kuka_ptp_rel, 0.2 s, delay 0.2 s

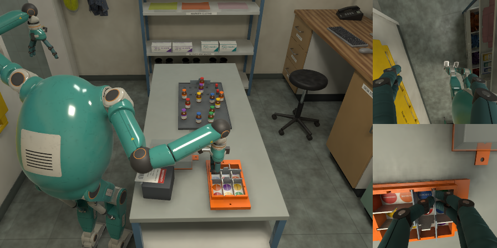R joints -48 40 81 97 86 -102 -66, -34 -679 897, 8 3 -100, 96 27 9, 0, tips 0 -8 145, 12 7 147, -12 7 147. L joints 159 102 -105 111 -60 107 -48, 376 355 1126, 0 0 -100, 0 -100 0, 126, tips 0 75 145, 12 -74 147, -12 -74 147. Torso joints 415. Base. Camera -874 -762 1772, 77 19 -61, 24 -97 0

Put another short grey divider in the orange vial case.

R: PTP_REL {A1 0.34, A2 -0.16, A3 -0.58, A4 -0.28, A5 -0.46, A6 0.44, A7 -0.35}
R: GRIP(0.5)
